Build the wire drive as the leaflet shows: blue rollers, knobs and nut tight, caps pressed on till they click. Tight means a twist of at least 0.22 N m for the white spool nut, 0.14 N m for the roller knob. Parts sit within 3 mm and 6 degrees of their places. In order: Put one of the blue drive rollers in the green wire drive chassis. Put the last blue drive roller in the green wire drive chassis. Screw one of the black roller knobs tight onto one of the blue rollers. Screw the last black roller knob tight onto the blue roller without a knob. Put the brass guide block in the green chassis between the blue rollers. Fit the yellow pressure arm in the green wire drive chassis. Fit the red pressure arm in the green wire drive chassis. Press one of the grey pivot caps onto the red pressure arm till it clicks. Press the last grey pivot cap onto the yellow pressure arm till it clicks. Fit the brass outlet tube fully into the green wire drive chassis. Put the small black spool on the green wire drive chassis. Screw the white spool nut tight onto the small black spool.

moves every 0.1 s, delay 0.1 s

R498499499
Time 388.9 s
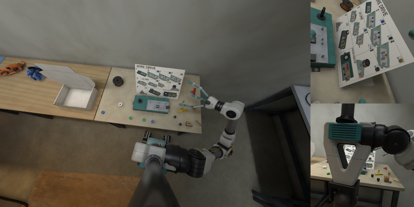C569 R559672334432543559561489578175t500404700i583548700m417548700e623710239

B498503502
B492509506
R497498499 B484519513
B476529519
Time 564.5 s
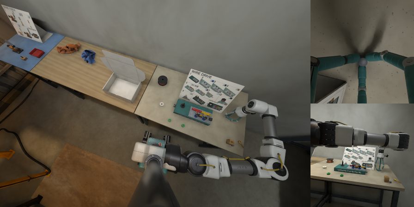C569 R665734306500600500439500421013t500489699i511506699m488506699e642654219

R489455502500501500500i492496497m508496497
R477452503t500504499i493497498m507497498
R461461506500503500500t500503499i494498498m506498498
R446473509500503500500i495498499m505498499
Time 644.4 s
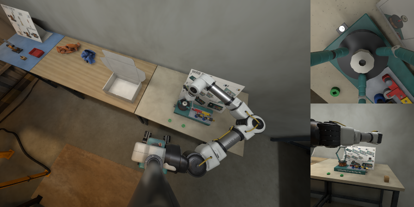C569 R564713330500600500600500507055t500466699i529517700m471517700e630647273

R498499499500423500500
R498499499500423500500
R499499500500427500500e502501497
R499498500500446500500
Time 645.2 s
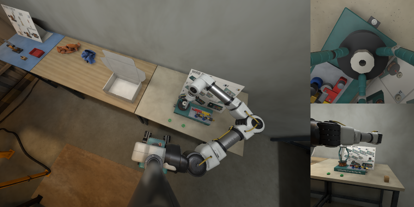C569 R564713331500600500531500595055t500466699i529517700m471517700e630648273

hold
Rt500502500i498498500m503499500
Rt500505500i496497500m505497500
Ri496497500
R499499500501501500500t500505500i495498500m505497500
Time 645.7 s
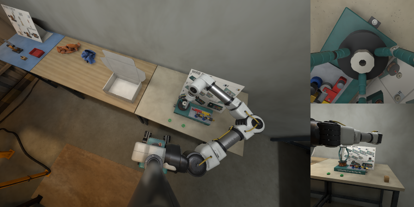C569 R564713331500600500530500595048t500470699i527515700m474515700e630648273

Rt500505500i495498500m505497500
R499499499500505500500t500505500i496498500m505497500
R498499499500523500500t500500501i500499500m501500500
R498499499500545500500t500506498i491495497m509495497
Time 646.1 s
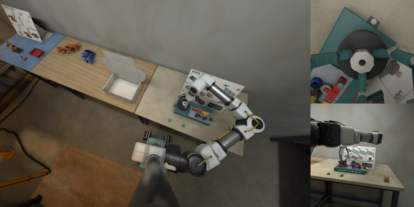C569 R564713331500600500533500594039t500474700i523513700m478513700e630648273

R498499499500563500500t500513496i482491494m517489494
R498499499500573500500t500518494i476488492m523484491
R499499499500577500500m522484491e501498498
R499499499500579500500t500511497i484493495m515488494
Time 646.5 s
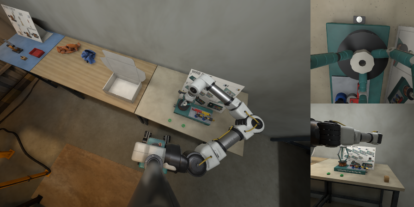C569 R564713331500600500582500557036t500476699i521512699m480514699e630648273

R499498499500579500500
R499499499500580500500t500512497i483492495m516487494
R499499499500580500500t500511497i484493496m514487495e501496497
R499499499500580500500
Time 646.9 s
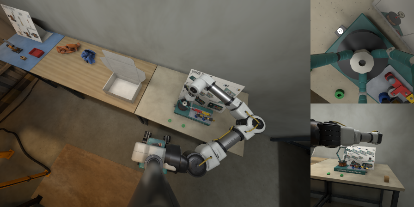C569 R564713330500600500597500477036t500475699i521512699m480513699e630647273

R499498499500579500500t500512497
R498499499500576500500
R498499499500556500500
R498498499500534500500
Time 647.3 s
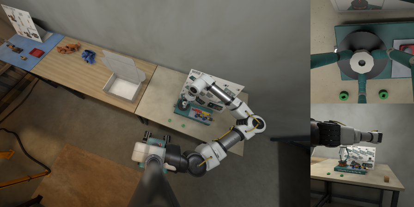C569 R564713331500600500550500413036t500475699i521512699m479512699e630646273

hold
hold
Rt500513497i484492495m516488494
hold
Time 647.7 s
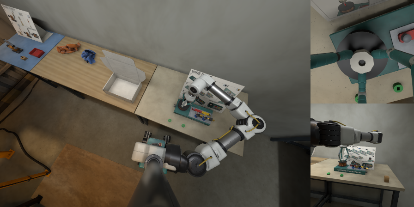C569 R564713331500600500531500405036t500475699i521512699m479512699e630646273

R499499499500501500500t500516495i481490493m519486492
R499499499500508500500t500521493i474486490m526482489
R499498499500515500500t500522493i473486489m527481488
R499498499500521500500t500522493i472485489m528481488
R499498499500524500500t500523493e501496497
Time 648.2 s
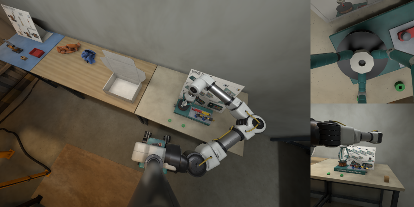C569 R564713331500600500525500403036t500475698i520512699m479512699e630646273

R498498499500526500500t500525492i470483487m531479486
R498498499500527500500t500528490i466481485m534477484
R498498499500527500500t500529490i464481484m536475483
R499498499500527500500i463482484m534474483
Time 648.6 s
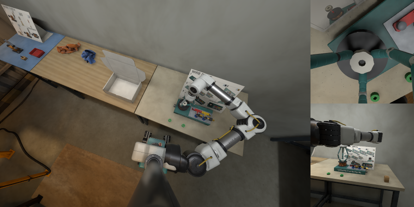C569 R564714331500600500500500400035t500476698i521511699m480513699e630646273

R499498499500526500500i462484484m533473483
R499498499500526500500
R499498499500521500500
R499498499500516500500
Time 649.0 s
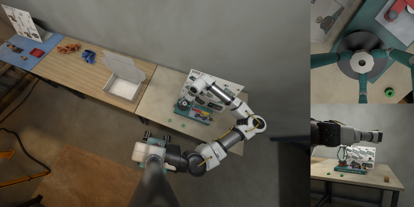C569 R564714331499600500472499404035t500476698i521511699m481513699e630646273

R499498499500512500500i462484484m533472483
R499498499500510500500
R499498499500510499500
R499498499500510499500i461485484m532471483
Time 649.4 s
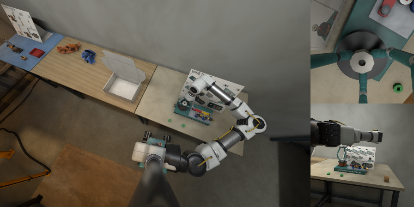C569 R564714331499600500458499409035t500476698i521510699m481513699e631646273

R499498499500510499500
R499498499500509500500i461486484m532470483
R499498499500509500500
R499498499500510500500i460486484
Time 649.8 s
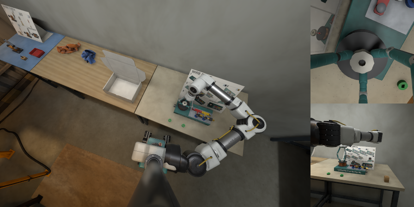C569 R564714331500600499450499414035t500476698i521510699m481513699e630646273

R499498499500510500500i460487484m531469482
R499499499500498500500
hold
Ri460488484m531468482
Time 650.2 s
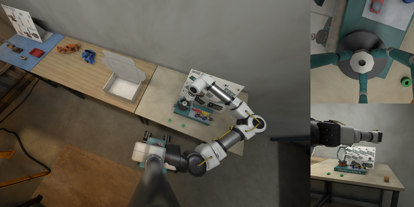C569 R564714331499600499444499417035t500476698i521510699m481513699e630646273

hold
hold
Rt500518495i476492492m521482491
Rt500503499i496498499m504497499
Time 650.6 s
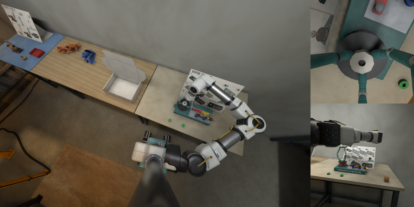C569 R564714331499600499448499414035t500476698i521511699m480512699e630646273

Rt500499500i501500500m499500500
Rt500499500i501501500m499500500
Rt500499500i501501500m498500500
Rt500498500i501502500m498500500
Rt500492500i506504500m492503500
Ri506504500m493503500
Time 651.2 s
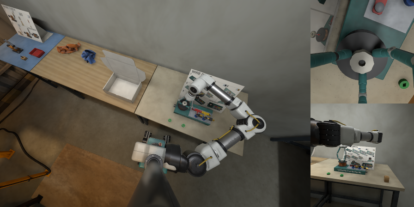C569 R564714331499600499448499415043t500472699i524513699m476514700e630646273

Rt500496501
hold
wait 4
Rt500505500i496498500m504498500
R499498499500501500500
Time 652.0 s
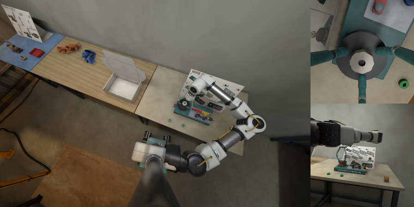C569 R564714331499600499448499415055t500466700i529517699m470517700e630646273

Rt500505500i496498500m504497500
Rt500505500i496498500m504497500
R498499499500501500500t500505500i496498500m504497500
R498499499500502500500t500505500i496498500m505498500
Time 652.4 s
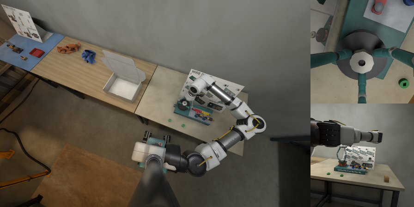C569 R564714331499600499447499415042t500473700i524514699m476513700e630646273

R498499499500508500500t500500499i496498500m505498500
R498499499500515500500t500506498i494497498m506496498
R499499499500521500500t500519494i479489493m520488492
R499499499500525499500t500530490i466482485m533479485
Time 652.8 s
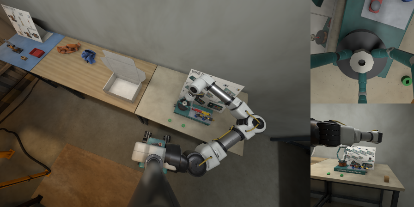C569 R563714331499600499439499420038t500474699i522511699m479513699e630646273

R499499499500526499500t500533488i460480482m536475482
R499498498500527499500i459482482
R499498498500528500500i457485482m532472483
R500498497500527500500i455488482m529470484
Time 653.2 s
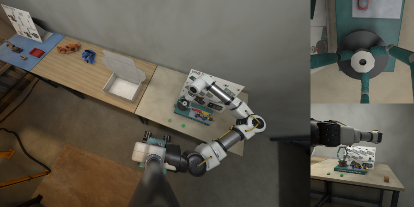C569 R564714331500600500421499439035t500476698i525506699m485516698e630646273

R499499498500494500500i454490482m527468484
Ri453492482m526467484
Ri453492482m526466483
hold
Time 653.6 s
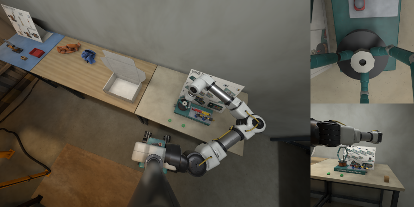C569 R564714331499600500420499440035t500476698i524508699m483515699e630646273

hold
Rt500519494i473490491m521482491
Rt500503499i495498499m504497499
Rt500499500i501500500m499500500
Rt500499500i501501500m499500500
Rt500499500i501502500m498500500
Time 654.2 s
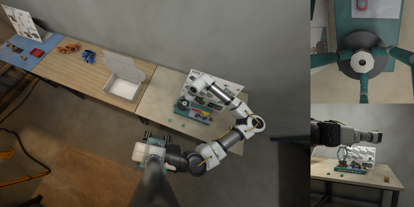C569 R563714331499600500422499437039t500474699i525509699m480515699e630647274

Rt500498500i501502500m498501500
Rt500493500i505505500m492503500
Rt500492500i504505500m492502500
Rt500496500i502505500
Rt500499501
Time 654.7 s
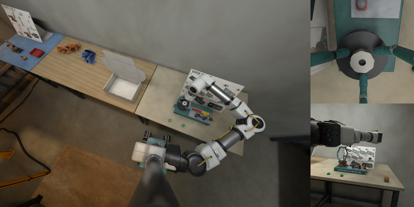C569 R563714331499600500422499438053t500467699i530514699m473518699e630647274

Rm499500500
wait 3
R499491499
R499483499
R500471499501500500500
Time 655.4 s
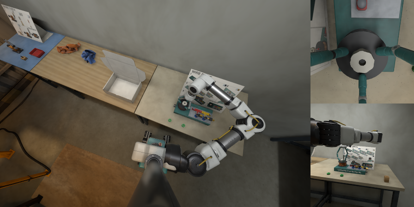C569 R563714331499600500422499438056t500466700i530517699m471518699e630646274

R502463499502498500500t500497500i502502500m497501500
R514458496505493502500
R527458493509486504500i502501500e521491456
R542465489514480506500t500497500i504502500m497502500
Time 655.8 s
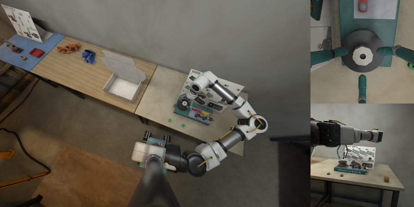C569 R565704331499600501423500436060t500463700i531518699m469518699e631643272

R551475487518475506500
R556484486520473506500t500495500i505503500m495503500
R558488486522472505500t500497500i502501500m497501500
R559490486523472503500t500494500i505503500m495503500
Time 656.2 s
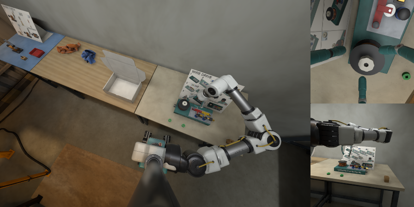C569 R578695329490598517440507421068t500460700i535520699m465520699e640644250

R559491486524472502500t500497500i503501500m498501500
R559492486524472500500t500494500i506503500m494503500
R559492487525473499500t500498500i502501500m497501500
R559492487526474498500t500494500i506504500m494503500
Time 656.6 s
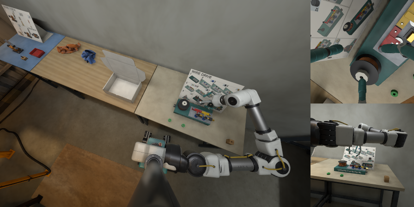C569 R595692327479591535465526410079t500454700i540523699m461523699e642650222

R559492487527475497500t500498500i502502500m498502500
R560492487528476496500t500493500i506504500m494504500e485509437
R560492487529478495500t500497500i502501500m498501500e485512447
R557493488528480494500t500494500i506503500m494503500e486512457
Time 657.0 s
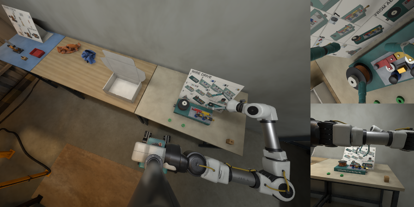C568 R612689324469580551490551415091t500448700i545526699m455526699e639652200

R552493489527483493500t500498500i502501500m498501500e488512467
R544495490523486493500t500495500i504502500m496503500
R536496492520488494500t500497500m498501500
R527497494515491495500t500497500i503502500m497502500
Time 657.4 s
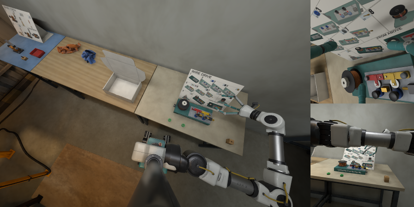C568 R629687322461566565509573432101t500443700i549529699m451528699e635656190

R519497496511494496500
hold
R504497498
hold
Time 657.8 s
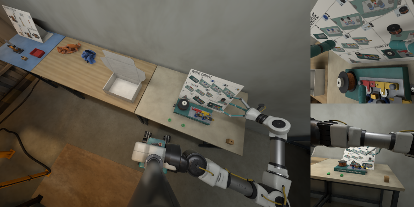C568 R636686321459558570518581444107t500440700i552530699m448530699e634658187

R499498499501500500500
hold
hold
hold
